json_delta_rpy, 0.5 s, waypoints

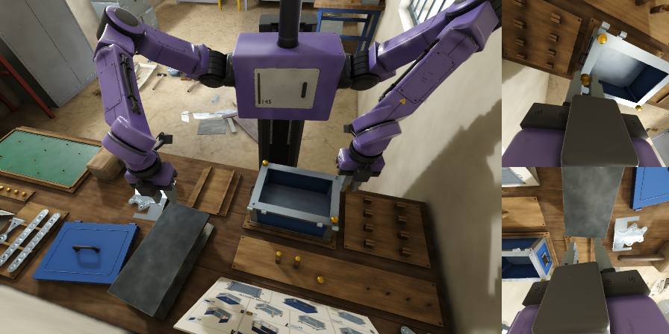R 519 -301 243, 0 0 -100, -1 -100 0, 33. L 430 181 215, 1 0 -100, 1 -100 0, 18. Base. Camera 815 -25 765, -62 -10 -78, -10 99 -4

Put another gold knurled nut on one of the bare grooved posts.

{"right": {"position": {"x": 0.5, "y": 0.1, "z": -0.2}, "rotation": {"roll": 0.0, "pitch": -0.1, "yaw": 0.0}}, "left": {"position": {"x": -92.6, "y": 3.1, "z": -47.9}, "rotation": {"roll": -0.4, "pitch": 0.7, "yaw": 34.2}, "grip": 0.00}}
